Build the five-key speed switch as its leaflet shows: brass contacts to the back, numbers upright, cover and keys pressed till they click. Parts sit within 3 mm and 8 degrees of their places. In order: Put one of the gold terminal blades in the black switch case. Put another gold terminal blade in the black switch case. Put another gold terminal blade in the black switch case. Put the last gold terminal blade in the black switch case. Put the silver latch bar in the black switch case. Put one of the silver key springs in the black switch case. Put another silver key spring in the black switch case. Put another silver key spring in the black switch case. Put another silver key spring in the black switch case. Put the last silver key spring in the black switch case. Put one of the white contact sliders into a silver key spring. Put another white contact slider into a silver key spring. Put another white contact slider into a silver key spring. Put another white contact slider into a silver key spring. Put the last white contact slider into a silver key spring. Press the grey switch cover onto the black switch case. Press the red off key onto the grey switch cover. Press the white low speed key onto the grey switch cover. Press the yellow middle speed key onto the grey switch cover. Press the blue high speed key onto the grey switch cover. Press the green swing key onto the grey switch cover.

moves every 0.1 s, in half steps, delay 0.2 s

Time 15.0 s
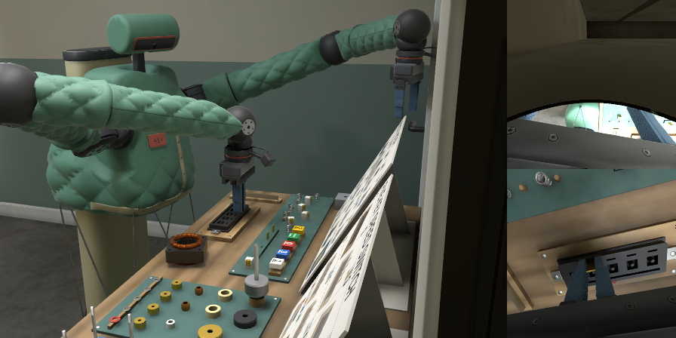C517 R487616553499600500469500405011e385531486 L596563587500600500448500415110e564526708

R498484502494500502500
R496488500488500503500
R496494502490500503500
R498498502
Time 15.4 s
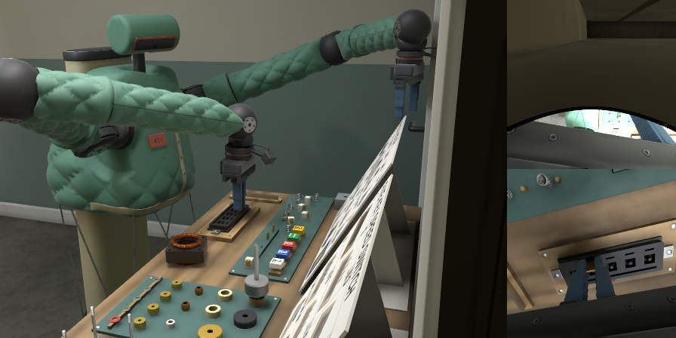C517 R487615553498600498469497405011e385529487 L596563587500600500448500414110e564526708

R502500504
R502500504
R504498506
R504498506
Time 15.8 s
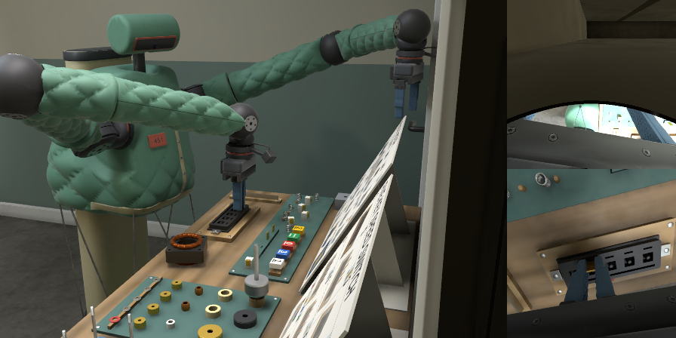C517 R487615553497600495469494405011e387528488 L596563587500600500448500415110e564526709

R502500504506500498500
R498504502512500495500
R496510500
R498514502504500498500
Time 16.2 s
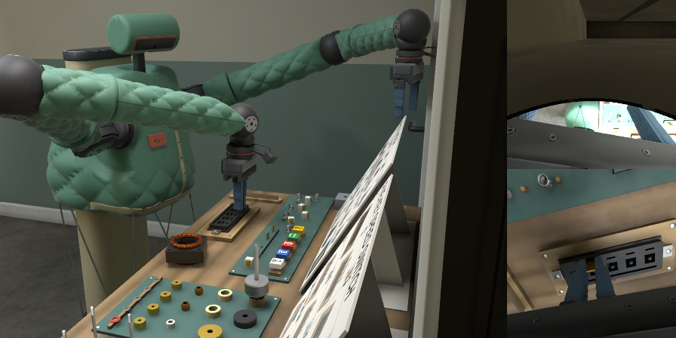C517 R487615553497600497469497405011e388528488 L596563587500600500448500415110e564526708

R500508504
R500506504
hold
hold
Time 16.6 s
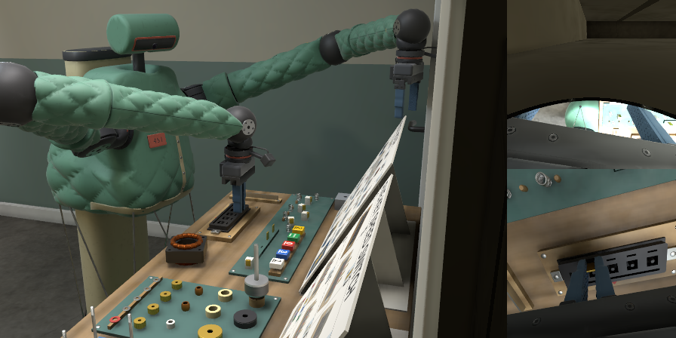C517 R487616553499600500469500405011e385531486 L596563587500600500448500415110e564526709

R500496504
R500486504
R500484504506500498500
R502488504512500495500
R500494504510500497500e496510496
R498500504
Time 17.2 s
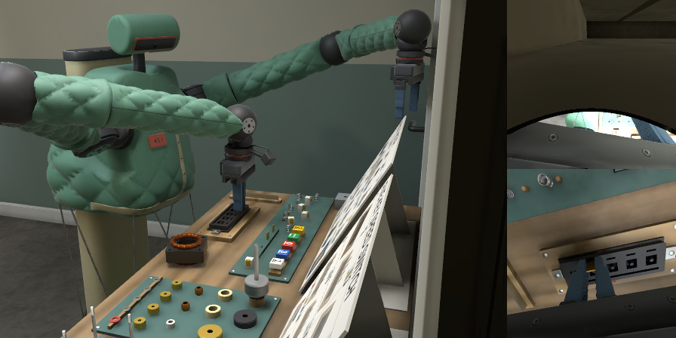C517 R487615553499600501469500405011e384532486 L596563587500600500448500415110e564526708

R498500502
R496500500
R494498498
R494498498
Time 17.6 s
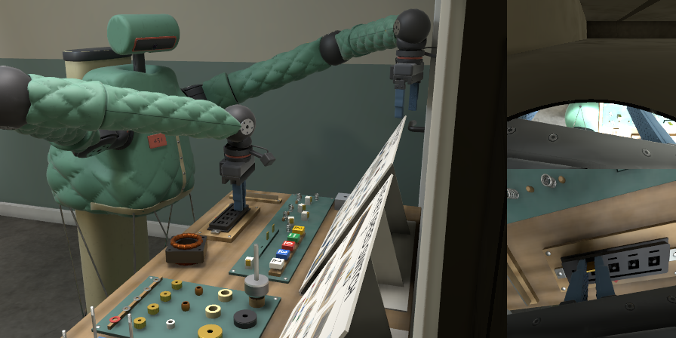C517 R487615554500600506469506405011e382532486 L596563587500600500448500415110e564526709

R498500502494500500500
R500504504488500503500
R500510504490500505500
R500510504
